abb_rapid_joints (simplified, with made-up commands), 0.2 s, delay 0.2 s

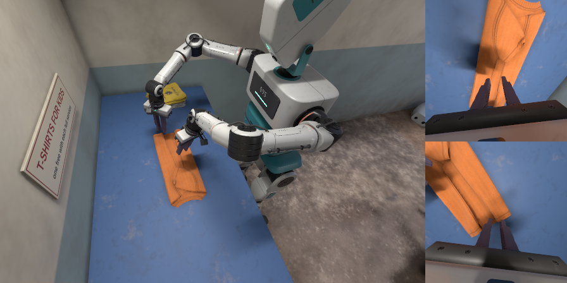R joints 98 36 -118 79 -78 69 -12, 538 -247 73, -1 0 -100, 78 -62 -1, 23. L joints 103 6 -117 96 84 -53 29, 466 -59 95, 25 -18 -95, 88 44 15, 32. Torso joints 387. Base. Camera 570 531 858, -26 -60 -76, -94 32 8
T_ROB_R: MoveAbsJ [97.9,36.4,-117.9,79.3,-78.4,68.7,-12.5], v10, fine, tool0;
T_ROB_R: g_MoveTo 22.7;
T_ROB_L: MoveAbsJ [102.8,5.6,-117.0,95.8,84.2,-53.1,28.8], v10, fine, tool0;
T_ROB_L: g_MoveTo 32.5;
Set_torso [387.0];
Set_base [0.0,0.0,0.0];

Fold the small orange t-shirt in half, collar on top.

T_ROB_R: MoveAbsJ [98.4,34.3,-119.6,76.6,-76.5,68.0,0.4], v60, fine, tool0;
T_ROB_R: g_MoveTo 26.7;
T_ROB_L: MoveAbsJ [101.5,-0.6,-116.4,94.0,79.1,-50.9,43.5], v150, fine, tool0;
Set_base [-0.1,0.0,0.0];
